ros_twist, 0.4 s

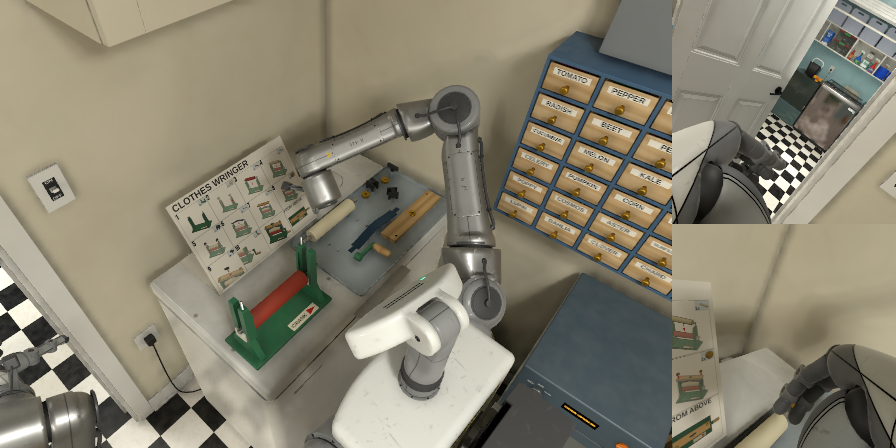R 604 -303 230, 27 -5 -96, 41 -89 17, 52, tips 13 17 134, 26 84 136, 7 85 135, -11 44 71. L 606 422 375, 62 -65 -44, -69 -72 7, 104, tips 9 10 133, 25 -112 135, 6 -113 135, -11 -113 131. Base. Camera -74 335 1124, 47 -49 -73, -71 -70 1

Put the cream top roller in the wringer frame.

right_twist: {linear: {x: 0.037, y: -0.122, z: -0.128}, angular: {x: -0.11, y: -0.15, z: 1.12}}
right_gripper: {position: 0.052}
right_thumb: {thumb_x: 0.000, thumb_y: 0.000, thumb_z: 0.000}
right_index: {index_x: 0.000, index_y: 0.000, index_z: 0.000}
right_middle: {middle_x: 0.000, middle_y: 0.000, middle_z: 0.000}
right_ring: {ring_x: 0.000, ring_y: 0.000, ring_z: 0.000}
left_twist: {linear: {x: 0.000, y: -0.001, z: 0.000}, angular: {x: 0.00, y: 0.00, z: 0.00}}
left_gripper: {position: 0.104}
left_thumb: {thumb_x: 0.000, thumb_y: 0.000, thumb_z: 0.000}
left_index: {index_x: 0.000, index_y: 0.000, index_z: 0.000}
left_middle: {middle_x: 0.000, middle_y: 0.000, middle_z: 0.000}
left_ring: {ring_x: 0.000, ring_y: 0.000, ring_z: 0.000}
cmd_vel: {linear: {x: 0.000, y: 0.000}, angular: {z: 0.000}}
